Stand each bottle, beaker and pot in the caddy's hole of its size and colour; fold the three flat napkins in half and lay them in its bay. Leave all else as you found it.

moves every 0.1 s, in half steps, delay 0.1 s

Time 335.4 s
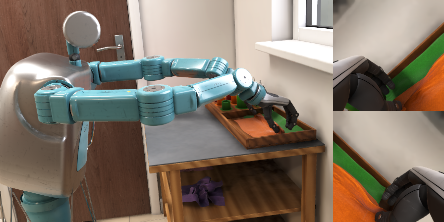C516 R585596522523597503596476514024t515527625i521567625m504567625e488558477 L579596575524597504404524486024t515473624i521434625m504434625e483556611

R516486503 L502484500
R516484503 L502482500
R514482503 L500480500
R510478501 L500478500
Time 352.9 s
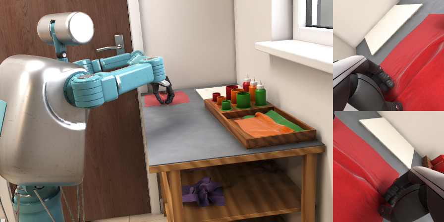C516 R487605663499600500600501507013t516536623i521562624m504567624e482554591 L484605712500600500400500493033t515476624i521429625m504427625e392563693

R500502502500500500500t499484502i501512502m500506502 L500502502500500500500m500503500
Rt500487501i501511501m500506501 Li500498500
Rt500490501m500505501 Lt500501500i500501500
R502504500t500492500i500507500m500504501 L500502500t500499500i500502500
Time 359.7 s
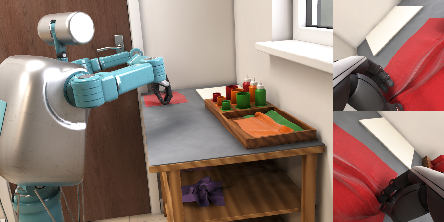C516 R487605663499600500600501507000t513545622i522552624m504555624e482554591 L483602712499600500400499493039t515480624i521426625m504426625e390562694

Rt506525487i497483491m501490496 L496502500t500507500i500493500m501493500
L496502500t500506500
Ri494486493 L498502500m500497500
Ri495484492 L498504500i500499500
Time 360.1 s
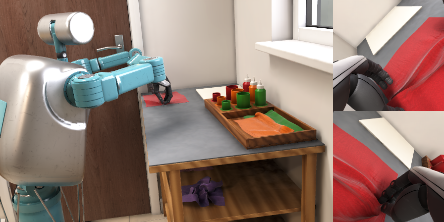C516 R487605663500600500600501507000t513545622i523551624m505555624e482554591 L482602712499600500400499493051t515486624i521420625m504420626e390563695

L498506500
Ri498483491 L498508500
Rm500489495 L500508500
L500506500
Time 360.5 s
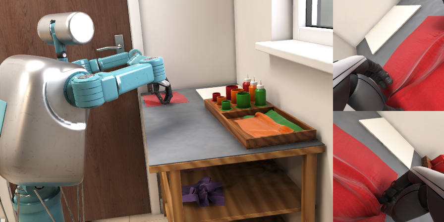C516 R487605663500600500600500507000t512545622i521551624m504555624e482554591 L482604712499600500400499493052t515487624i521420625m504420626e389563695

L500504500
hold
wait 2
L502502500
L502504500
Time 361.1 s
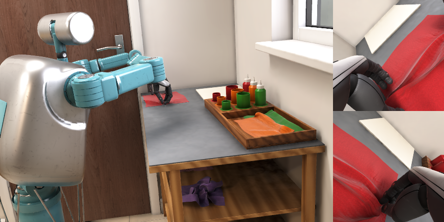C516 R487605663500600500600500507000t512545622i521551624m504555624e482554591 L482604712499600500400499493052t515487624i521420625m504420626e389564695

L500506500
L500506500
L500508500
hold
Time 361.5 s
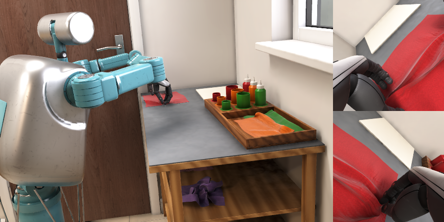C516 R487605663500600500600500507000t512545622i521551624m504555624e482554591 L482605712500600500400500493051t515487624i521420625m504420625e389564695

Lt500502500i500497500m501497500
L502506500t500501500i500499500m501498500
L504508500t500504500i500494500m501493500
L506508501t500501500i500497500m500497501
L506506501t500506500i500490500m500491501
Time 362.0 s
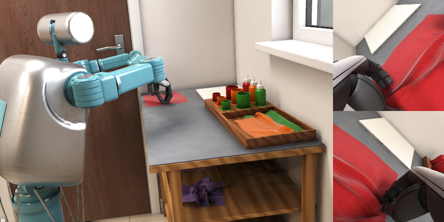C516 R487605663500600500600500507000t512545622i521551624m504555624e482554591 L482605712500600500400500493055t515489624i521420625m505418625e390564694

L506506501t500502500i500494500m500495501
L508506499t500506500i500489500m499489501
L508506499t500501500i500495500m499492501
L508506499t500505500i500493499m499485500
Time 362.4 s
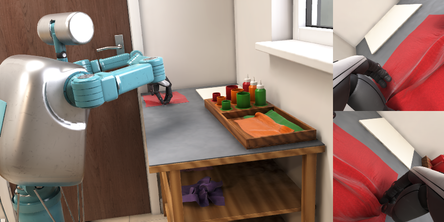C516 R487605663500600500600500507000t512545622i521551624m504555624e482554591 L483605712500600500400500493066t515493624i521409625m504416625e391564694

L506508501t500501500i500502500m500488500
L506506501t500506500i500498500m500482500
L506506499t500502500i500502500m500489500
L508506499t500507500i500496500m500485500
